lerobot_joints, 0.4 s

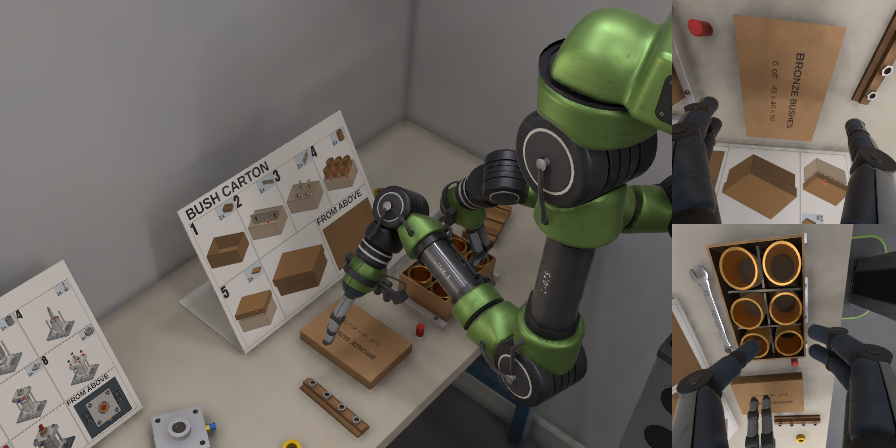R joints -46 -11 119 -28 -79 -137, 365 -1 130, 0 0 -100, -100 -1 0, 50, tips 0 -34 145, 12 33 147, -12 33 147. L joints -14 -9 111 -41 -103 -82, 418 215 90, 12 0 -99, -2 100 0, 126, tips 0 75 146, 12 -74 147, -12 -73 146. Torso joints 752. Base. Camera -241 997 1249, 50 -54 -68, -73 -69 2
{"right_j1.pos": -45.9, "right_j2.pos": -10.5, "right_j3.pos": 119.4, "right_j4.pos": -27.8, "right_j5.pos": -79.4, "right_j6.pos": -137.1, "right_grip.pos": 39, "right_thumb_x.pos": 0.0, "right_thumb_y.pos": -33.8, "right_thumb_z.pos": 145.3, "right_index_x.pos": 11.5, "right_index_y.pos": 32.6, "right_index_z.pos": 146.8, "right_middle_x.pos": -11.5, "right_middle_y.pos": 33.3, "right_middle_z.pos": 147.0, "left_j1.pos": -13.8, "left_j2.pos": -9.0, "left_j3.pos": 111.0, "left_j4.pos": -41.4, "left_j5.pos": -103.5, "left_j6.pos": -81.9, "left_grip.pos": 100, "left_thumb_x.pos": 0.0, "left_thumb_y.pos": 75.0, "left_thumb_z.pos": 145.7, "left_index_x.pos": 11.5, "left_index_y.pos": -73.9, "left_index_z.pos": 146.5, "left_middle_x.pos": -11.5, "left_middle_y.pos": -73.5, "left_middle_z.pos": 146.4, "t1.pos": 752.4, "forward.pos": 0.0, "left.pos": 0.0, "turn_left.pos": 0.0}

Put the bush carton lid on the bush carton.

{"right_j1.pos": -45.9, "right_j2.pos": -10.5, "right_j3.pos": 119.4, "right_j4.pos": -27.8, "right_j5.pos": -79.4, "right_j6.pos": -137.1, "right_grip.pos": 39, "right_thumb_x.pos": 0.0, "right_thumb_y.pos": -33.9, "right_thumb_z.pos": 145.3, "right_index_x.pos": 11.5, "right_index_y.pos": 32.0, "right_index_z.pos": 146.7, "right_middle_x.pos": -11.5, "right_middle_y.pos": 33.4, "right_middle_z.pos": 146.9, "left_j1.pos": -13.6, "left_j2.pos": -9.3, "left_j3.pos": 100.3, "left_j4.pos": -39.7, "left_j5.pos": -94.8, "left_j6.pos": -74.6, "left_grip.pos": 96, "left_thumb_x.pos": 0.0, "left_thumb_y.pos": 69.9, "left_thumb_z.pos": 145.7, "left_index_x.pos": 11.5, "left_index_y.pos": -67.8, "left_index_z.pos": 146.7, "left_middle_x.pos": -11.5, "left_middle_y.pos": -67.2, "left_middle_z.pos": 146.5, "t1.pos": 752.4, "forward.pos": 0.0, "left.pos": 0.0, "turn_left.pos": 0.0}
